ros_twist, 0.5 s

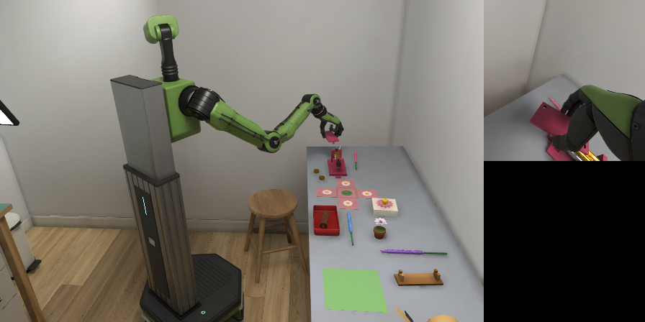R 682 -341 138, 9 9 -99, 78 -62 1, 43, tips 15 18 124, 23 76 125, 6 76 125, -10 43 56. Base. Camera -822 -1332 872, 61 66 -43, 71 -70 -6

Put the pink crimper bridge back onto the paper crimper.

twist: {linear: {x: -0.090, y: -0.135, z: -0.025}, angular: {x: -0.03, y: 0.01, z: -0.45}}
gripper: {position: 0.027}
thumb: {thumb_x: 0.000, thumb_y: 0.006, thumb_z: -0.002}
index: {index_x: 0.000, index_y: -0.002, index_z: 0.000}
middle: {middle_x: 0.000, middle_y: -0.002, middle_z: 0.000}
ring: {ring_x: 0.000, ring_y: 0.000, ring_z: 0.000}
cmd_vel: {linear: {x: 0.000, y: 0.000}, angular: {z: 0.000}}
